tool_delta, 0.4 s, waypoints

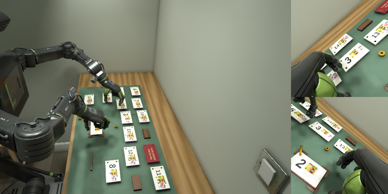R -198 675 778, -5 99 11, 95 1 33, 60, tips 15 9 124, 23 84 126, 6 84 125, -10 41 66, -22 40 58. L -146 683 1003, -2 100 -10, -100 -2 2, 61, tips 15 -11 125, 23 -87 126, 6 -85 125, -10 -40 66, -21 -39 59. Base. Camera 1587, 3 53 84, 100 -6 0

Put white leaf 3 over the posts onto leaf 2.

R411489469505517478499t500500500i500500500m500500500r500500500l501499502 L558439515502492482497t500501500i500503499m500501500r500500501l500500501 B500500500
